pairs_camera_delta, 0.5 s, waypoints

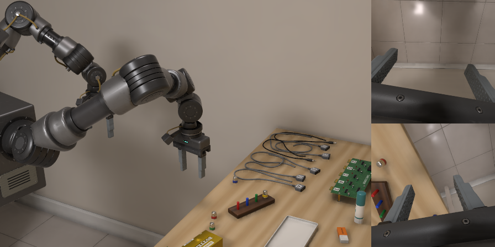R 21 143 1636, 4 91 41, -74 -25 63, 64. L -307 22 1908, 3 92 39, -74 -24 63, 110. Camera 884, -3 -92 -39

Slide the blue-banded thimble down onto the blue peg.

R: position x=+138 y=-9 z=+104 rotation rx=+3.0 ry=+1.0 rz=-2.5 grip=-26 | L: position x=+0 y=+0 z=+0
